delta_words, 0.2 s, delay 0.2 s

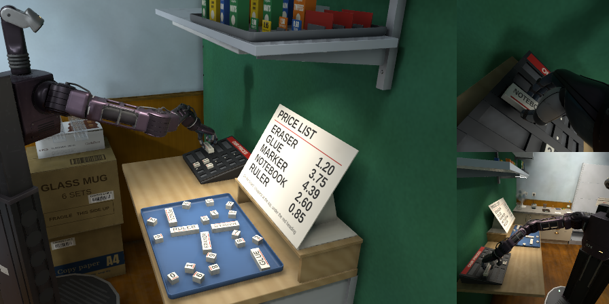R -83 683 1624, 10 99 2, 93 -10 36, 21, tips 13 21 105, 20 55 106, 6 56 105, -8 35 47, -18 35 43. Base. Camera 758, 0 40 92, 100 -1 0

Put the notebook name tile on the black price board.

R right 1 down 9 away 4 tipaway 0 close 15t501514496i499493498m500494498r500500500l500500500 B500500500
